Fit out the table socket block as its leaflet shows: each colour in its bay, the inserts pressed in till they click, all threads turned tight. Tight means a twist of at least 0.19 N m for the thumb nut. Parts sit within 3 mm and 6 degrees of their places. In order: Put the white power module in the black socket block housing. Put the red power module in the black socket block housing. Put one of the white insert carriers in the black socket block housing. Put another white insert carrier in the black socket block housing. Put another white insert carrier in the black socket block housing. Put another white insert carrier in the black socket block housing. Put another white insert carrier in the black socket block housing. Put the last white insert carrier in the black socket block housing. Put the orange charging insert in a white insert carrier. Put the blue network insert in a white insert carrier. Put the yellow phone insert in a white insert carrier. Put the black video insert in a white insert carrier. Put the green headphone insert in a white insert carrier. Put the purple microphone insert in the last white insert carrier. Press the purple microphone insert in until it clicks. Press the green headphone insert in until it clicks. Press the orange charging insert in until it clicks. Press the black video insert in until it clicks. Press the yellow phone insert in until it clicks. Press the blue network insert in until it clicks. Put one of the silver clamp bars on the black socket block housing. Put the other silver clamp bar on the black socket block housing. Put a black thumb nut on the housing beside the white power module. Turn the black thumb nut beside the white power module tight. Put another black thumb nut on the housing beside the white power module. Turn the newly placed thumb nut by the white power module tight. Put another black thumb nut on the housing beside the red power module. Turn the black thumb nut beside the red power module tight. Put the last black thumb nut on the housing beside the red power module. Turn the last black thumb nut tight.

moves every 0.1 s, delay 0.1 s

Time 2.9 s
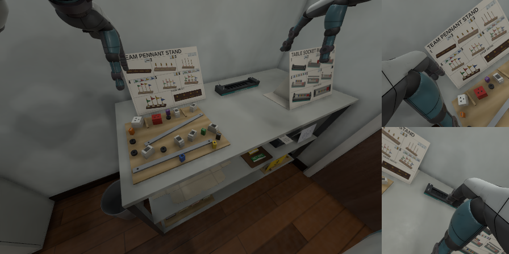C544 R596528372500600500469500595119t521486652i530630654m506630655e668531272 L447538348500600501531501405119t522514652i530370654m506370654e361516263 E482544

hold
R500498500 L500498500
R500495500e500494499 L500495500e502505504
R500490499e501489498 L500490500e503508506
R500485499e501483497 L500486500e504503505
R500482499e501478496 L500481499e504497504
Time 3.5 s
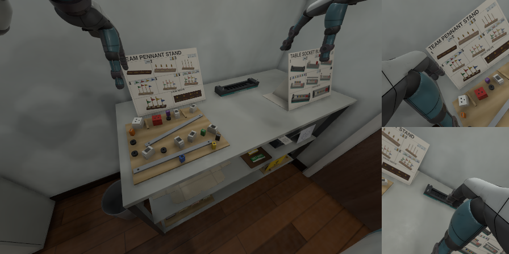C544 R595527373500600501469499595119t521486652i530630654m506630655e668530272 L447537349500600501531501405119t522514652i530370654m506370654e362521266 E482544

R501478500e501473495 L500478499e505494504
R500474500e501470495 L501475500e506493505
R500475500501500500500e501470495 L501476500e505490504
R500478500e501472495 L500478500e504487502
R500479500e501474496 L500479500e503487501
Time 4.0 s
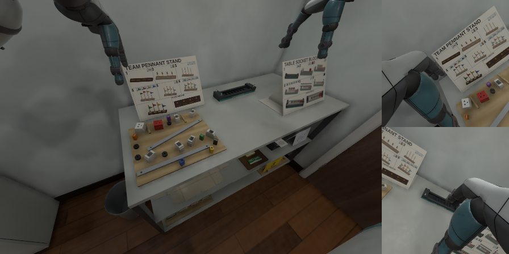C544 R595525375500600501469499595119t521486652i530630654m506630655e668527273 L446535351500600501531501405119t522514652i530370654m506370654e363527270 E482544

R500478500e500472496 L500477500501500501500e504486501
R500479500e501474496 L500479500e503486501
R500479499e501474496 L500479500500500500500e503485500
R500478500e501473495 L500479500e503484500
R500478500e500473495 L500479500e504484499
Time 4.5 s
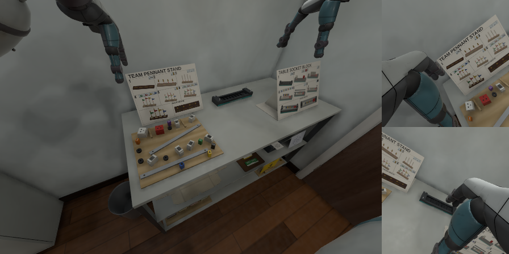C544 R594525378500600501469499595119t521486652i530630654m506630655e667523273 L445535354500600502531502405119t522514652i530370654m506370654e364532273 E482544

R500478500e501473495 L500478499e503485500
R500477500e500471494 L500476500e504484499
R500479499e501472494 L500479500e504484499
R500478499e501472494 L501479500e503483498
R501477500501500501500e501469493 L501477499501500500500e504481498
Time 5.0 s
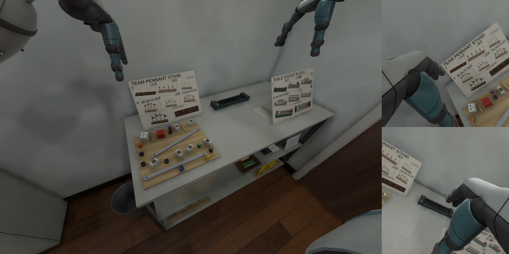C544 R593525381500600501469499595119t521486652i530630654m506630655e666517274 L444535358500600502531502405119t522514652i530370654m506370654e366534277 E482544

R501477500e501468493 L500476499e504480497
R500475499e500466493 L500476499e504480497
R500477499e500466493 L500478500e505481497
R500478499e500466492 L500478500e505481496
R500479500e500465492 L500478500e505481495
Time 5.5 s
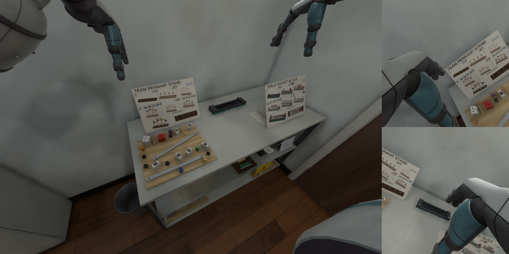C544 R591527387499600502469498595119t521486652i530630654m506630655e664513275 L442536363500600502531502405119t522514652i530370654m506370654e366538280 E482544

R501480500e499464492 L500480500e505482494
R501481500e499464492 L500482499e505483493
R500480500e498463491 L500482500e507484493
R500483500e498462492 L500483501e508485493
R500488501500500500500e497463492 L500489501e508488491
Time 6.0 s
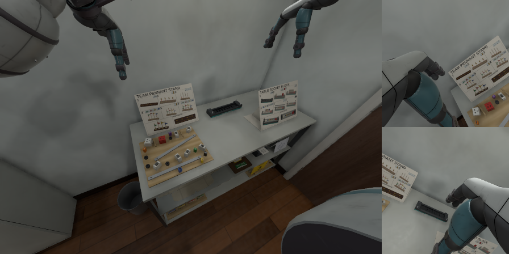C544 R588531395500600502469498595119t521486652i530630654m506630655e660506279 L440540372500600502532502405119t522514652i530370654m506370654e367543285 E482544

R500494502e497471495 L500495501499500500500e507494492
R500499502499500500500 L499501502e506503497
R499504502 L499505502499500500500e504508501
Le502506502
R500497501
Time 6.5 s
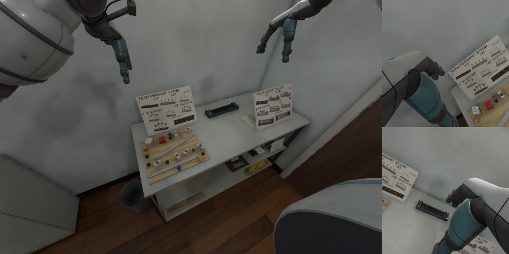C544 R586536401500600500469500595119t521486652i530630654m506630655e658502283 L438546377500600500531500405119t522514652i530370654m506370654e368549288 E482544

hold
hold
R503497487
R505498477e513526490
R507499470e517544491 L501499500
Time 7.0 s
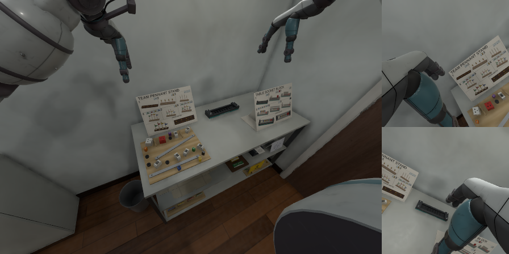C544 R587536398500600500469499595119t521486652i530630654m506630655e659504282 L438546377500600501531501405119t522514652i530370654m506370654e368549289 E482544

R508500467e515563501
R508499466e510573508
R507499466499500499500e503573515
R506499466e496564515
R507501466e496546506
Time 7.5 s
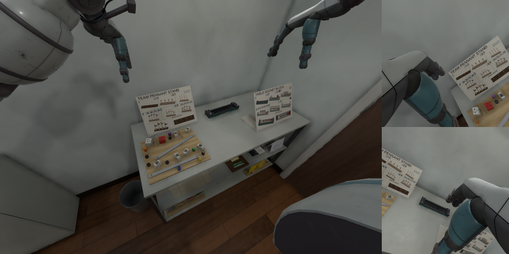C544 R591535378499600502469498595119t521486652i530630654m506630654e664548285 L438545377500600501531501405119t522514652i530370654m506370654e368549289 E482544

R508500463
R511498451
R513499443
R512500449
R510499460e497517496
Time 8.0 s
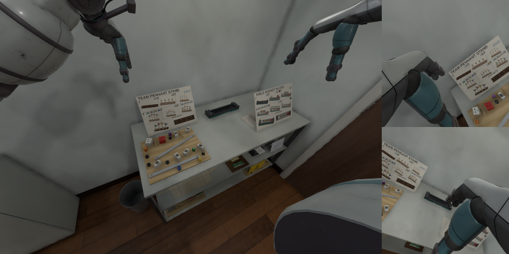C544 R597536353499600502469498595119t521486652i530630654m506630654e659574287 L438545377500600501531501405119t522514652i530370654m506370654e368549289 E482544

R508499465e506503485
R508499465e512497475
R508499465e513496471
R509498464e511495471
R509499464e511497469
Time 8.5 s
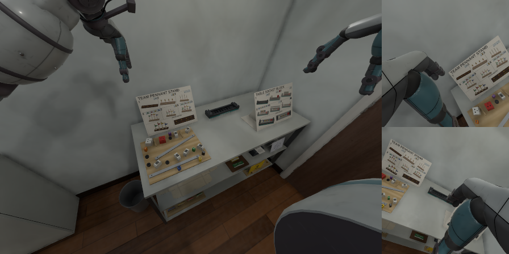C544 R601535336500600501469499595119t521486652i530630654m506630654e662576278 L438545377500600501531501405119t522514652i530370654m506370654e368549289 E482544

R509501465e510498467
R508500465e510499465
R509499463e508499466
R509499461e507499464
R510499457e506500458
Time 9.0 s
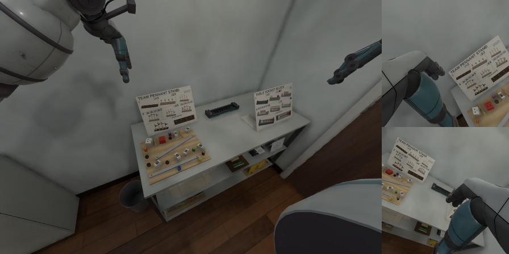C544 R606535314500600501469499595119t521486652i530630654m506630654e668576256 L438545377500600501531501405119t522514652i530370654m506370654e368549289 E482544

R511499454e505500453
R510500457e503502455
R508500464e501501461
R506500474e500501471
R505499483e500500480
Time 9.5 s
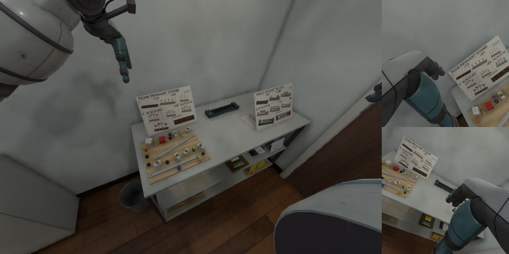C544 R611536294500600501469499595119t521486652i530630654m506630654e669577235 L438545377500600501531501405119t522514652i530370654m506370654e368549289 E482544

R503500491e499498490
hold
hold
R500500500
hold
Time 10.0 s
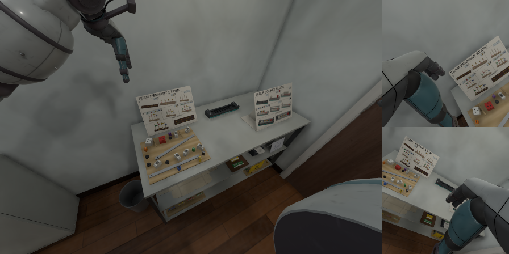C544 R612536291500600500469500595119t521486652i530630654m506630654e669577232 L438545377500600501531501405119t522514652i530370654m506370654e368549289 E482544

Re500496493
Re501494482
Re500490478
Re500490476
Re499489477
